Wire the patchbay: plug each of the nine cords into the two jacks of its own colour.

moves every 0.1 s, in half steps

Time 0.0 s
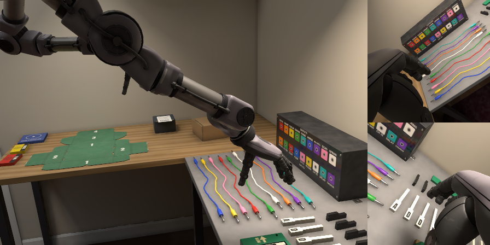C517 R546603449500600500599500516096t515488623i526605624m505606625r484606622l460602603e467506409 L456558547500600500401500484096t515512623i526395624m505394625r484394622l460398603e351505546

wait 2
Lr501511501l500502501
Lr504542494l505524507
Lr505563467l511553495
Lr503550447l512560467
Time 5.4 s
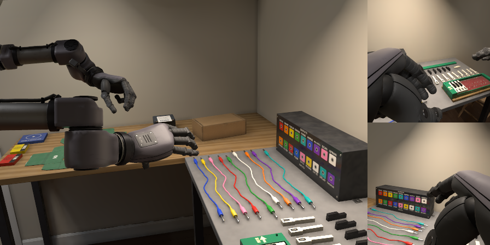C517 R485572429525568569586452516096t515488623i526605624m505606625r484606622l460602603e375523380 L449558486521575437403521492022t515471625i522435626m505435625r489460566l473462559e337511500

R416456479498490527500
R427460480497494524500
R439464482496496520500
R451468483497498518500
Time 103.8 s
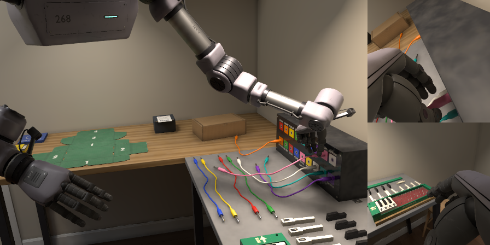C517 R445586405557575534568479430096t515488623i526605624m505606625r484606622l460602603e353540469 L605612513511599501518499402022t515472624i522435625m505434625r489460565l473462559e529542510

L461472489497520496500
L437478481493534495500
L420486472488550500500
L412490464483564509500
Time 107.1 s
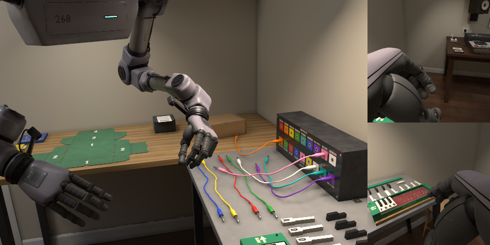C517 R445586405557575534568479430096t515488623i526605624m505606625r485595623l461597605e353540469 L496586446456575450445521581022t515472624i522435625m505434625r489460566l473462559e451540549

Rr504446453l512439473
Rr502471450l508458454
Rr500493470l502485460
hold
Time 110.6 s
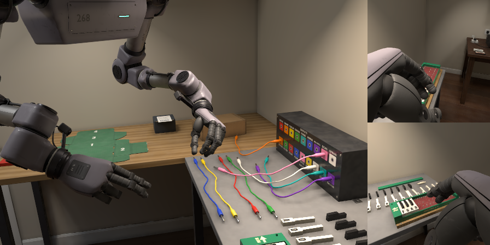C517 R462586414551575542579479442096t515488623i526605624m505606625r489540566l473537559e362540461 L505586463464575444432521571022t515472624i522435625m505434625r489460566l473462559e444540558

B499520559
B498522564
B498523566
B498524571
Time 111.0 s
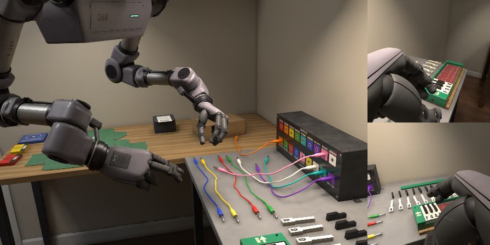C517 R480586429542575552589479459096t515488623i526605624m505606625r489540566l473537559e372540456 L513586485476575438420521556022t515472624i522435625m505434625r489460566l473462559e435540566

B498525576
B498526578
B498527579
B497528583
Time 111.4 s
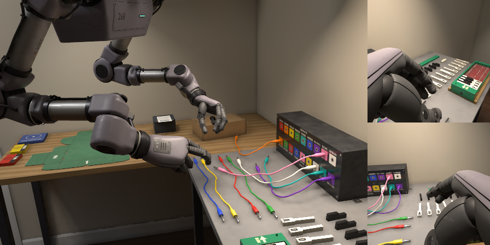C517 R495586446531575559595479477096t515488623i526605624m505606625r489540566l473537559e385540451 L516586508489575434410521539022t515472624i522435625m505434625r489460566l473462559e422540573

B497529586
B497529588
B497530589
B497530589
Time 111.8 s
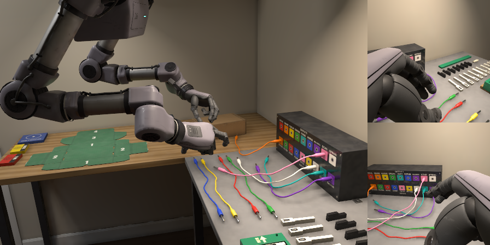C517 R510586476513575565598479504096t515488623i526605624m505606625r489540566l473537559e401540450 L513586541508575434403521513022t515472624i522435625m505434625r489460566l473462559e406540577

B497530589
B498530589
B498530588
B497530589
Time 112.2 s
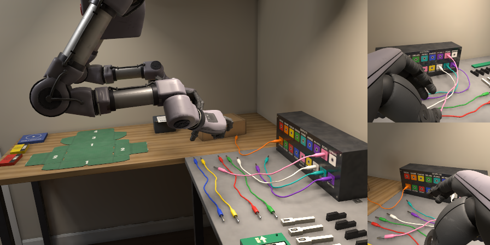C517 R516586506496575566593479529096t515488623i526605624m505606625r489540566l473537559e417540452 L502586569524575438403521487022t515472624i522435625m505434625r489460566l473462559e390540577

B497529587
B497528584
B498528582
B498527580
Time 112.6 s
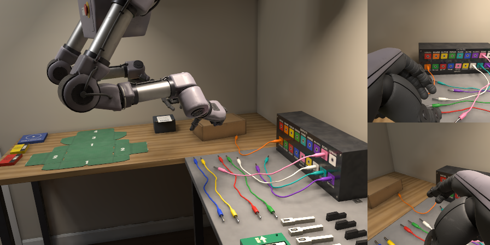C517 R514586531481575564585479549096t515488623i526605624m505606625r489540566l473537559e431540459 L487586591537575445408521466022t515472624i522435625m505434625r489460566l473462559e374540572

B498526578
B497525576
B498525573
B498523568
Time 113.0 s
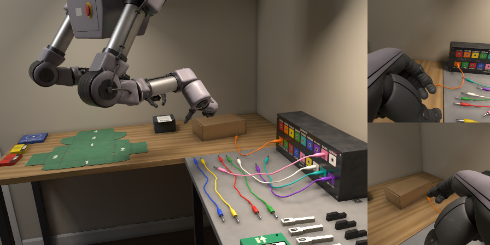C517 R506586560466575557570479569096t515488623i526605624m505606625r489540566l473537559e442540467 L464586610550575456420521444022t515472624i522435625m505434625r489460566l473462559e361540565

B499521563
B499519558
B499518554
B499517549
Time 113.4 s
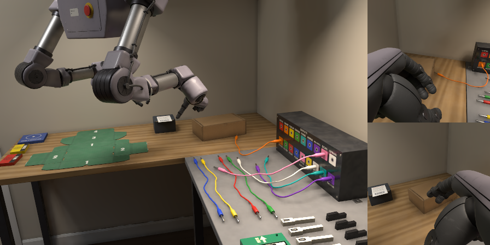C517 R496586578457575550557479580096t515488623i526605624m505606625r489540566l473537559e450540476 L446586620557575465431521431022t515472624i522435625m505434625r489460566l473462559e353540558

B499515544
B499513538
B499511533
B500509527
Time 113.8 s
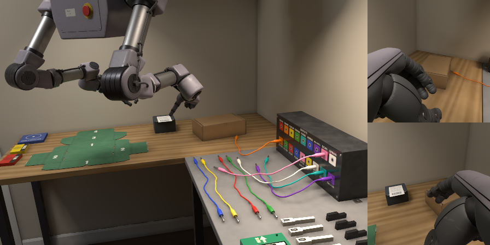C517 R488586587452575545548479585096t515488623i526605624m505606625r489540566l473537559e453540482 L435586624560575472438521424022t515472624i522435625m505434625r489460566l473462559e348540552

B500507521
B500505515
B500504510
hold
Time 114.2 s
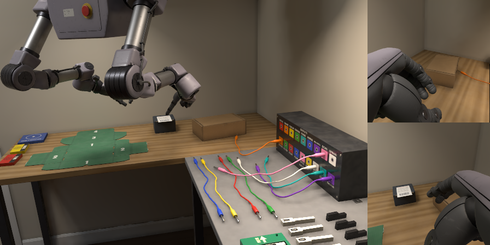C517 R484586593449575542543479588096t515488623i526605624m505606625r489540566l473537559e455540484 L428586626562575475443521421022t515472624i522435625m505434625r489460566l473462559e346540550

hold
hold
hold
hold
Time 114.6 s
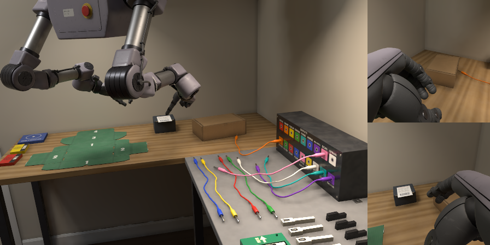C517 R484586593449575542543479588096t515488623i526605624m505606625r489540566l473537559e455540485 L428586627562575475443521421022t515472624i522435625m505434625r489460566l473462559e346540550

R512504496t500502501i500498501m500498500
R529508489498502499500t500505501i499495501m500494500
R556518479495510496500t500508501i499492501m500491500
R578526472493522491500t500510501i499491500m500490500
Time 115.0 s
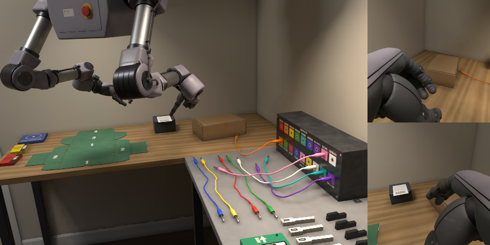C517 R490588591451576543545480587092t515493624i525600626m505601625r489540566l473537559e463539481 L428586627562575475443521421022t515472624i522435625m505434625r489460566l473462559e346540550

R595536465486536487500t500510500i499490500m500490500
R602542462479546482500t500511500i499490500m500489500
R602546462474552483500t500511500i499490500m500489500
R602550463472556484500t500511500i499489500m500489500
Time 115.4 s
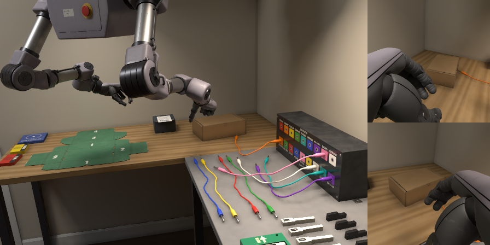C517 R511597583472586543567486573066t515506624i524587626m505587625r489540566l473537559e466538478 L428586627562575475443521421022t515472624i522435625m505434625r489460566l473462559e346540550

R604554464469558485500t500511500i499489500m500489500
R600560467467560486500t500511500i499489500m500489500
R598568468465560490500t500510500i499489500m500489500
R592574473467558493500t500509500i499489500m500489500
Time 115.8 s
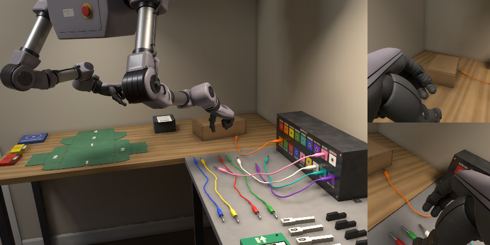C517 R530608576492595532588492547042t515518625i523575626m505575625r489540566l473537559e467544487 L428586626562575475443521421022t515472624i522435625m505434625r489460566l473462559e346540550

R583582476469554498500t500509500i499494500m500495500
R568586481473546499500t500503500i500496500m500496500
R550584485479534499500t500504500m500498500
R533574490487522500500t500504499i500496499m500496499
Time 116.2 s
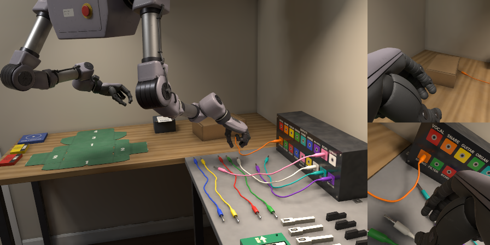C517 R547625571500599513599497515025t515526625i522566626m505567625r489540566l473537559e474552502 L428586627562575475443521421022t515472624i522435625m505434625r489460566l473462559e346540550

R517554493494512500500t500501500i500499500m500499500
R508532496t500501500
R503516499
Ri500501500
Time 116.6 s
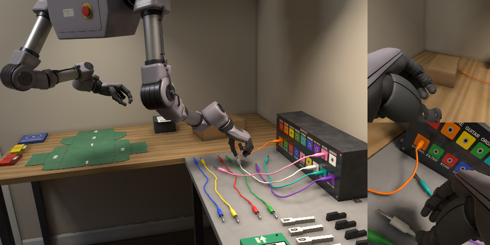C517 R550635569501600509600498508021t515529624i522565626m505565625r489540566l473537559e476554507 L428586627562575475443521421022t515472624i522435625m505434625r489460566l473462559e346540550

hold
hold
R500486500
R501468498
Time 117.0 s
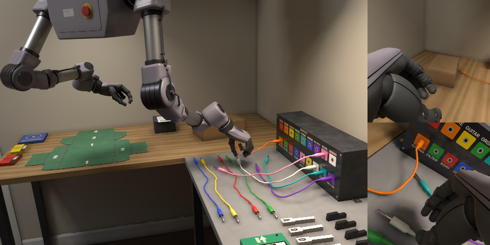C517 R550635569501600509600498508021t515529624i522565626m505565625r489540566l473537559e476554506 L428586627562575475443521421022t515472624i522435625m505434625r489460566l473462559e346540550

R501438496
R500414494
R502400488
R503402480
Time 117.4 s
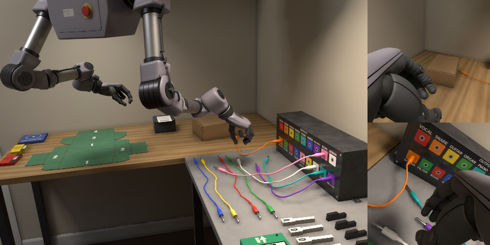C517 R550618568501600509600498508022t515529624i522566626m505565625r489540566l473537559e476551498 L428586627562575475443521421022t515472624i522435625m505434625r489460566l473462559e346540550

R504428476
R502458475
R502488482
R501506490
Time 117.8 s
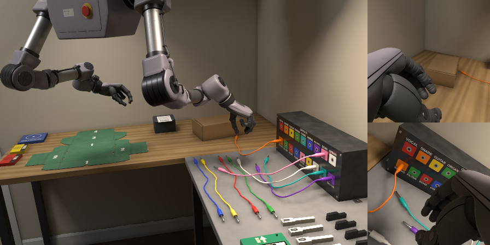C517 R551608564501600509600498508022t515529624i522566626m505565625r489540566l473537559e480546490 L428586627562575475443521421022t515472624i522435625m505434625r489460566l473462559e346540550

hold
R500504500
hold
hold
R498498506
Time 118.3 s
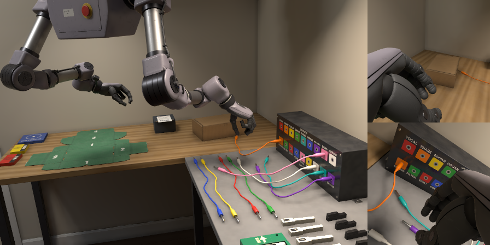C517 R551609563501600509600498508022t515529624i522566626m505565625r489540566l473537559e480546490 L428586627562575475443521421022t515472624i522435625m505434625r489460566l473462559e346540550

R498502512
R498522523500502500500
R496548528500504500500
R495574528500506500500
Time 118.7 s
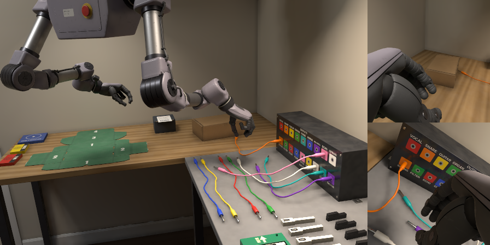C517 R551613567501600509600498507022t515529624i522566626m505565625r489540566l473537559e477550496 L428586627562575475443521421022t515472624i522435625m505434625r489460566l473462559e346540550

R495592521500506500500
R498588512500504500500
R498574506500504500500
R499550502
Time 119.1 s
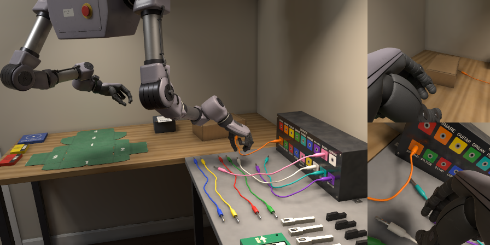C517 R550631570502600509600498503022t515529624i522566626m505565625r489540566l473537559e475554507 L428586627562575475443521421022t515472624i522435625m505434625r489460566l473462559e346540550

R499530502
R500514500
hold
hold
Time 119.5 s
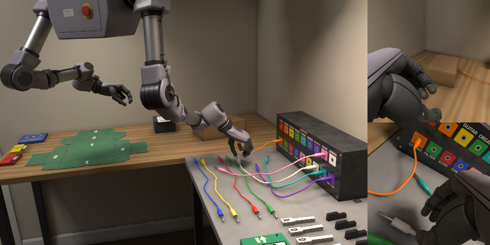C517 R550635570502600509600498503022t515529624i522566626m505565625r489540566l473537559e475555509 L428586627562575475443521421022t515472624i522435625m505434625r489460566l473462559e346540550

hold
R501484498
R501466498
R501438496
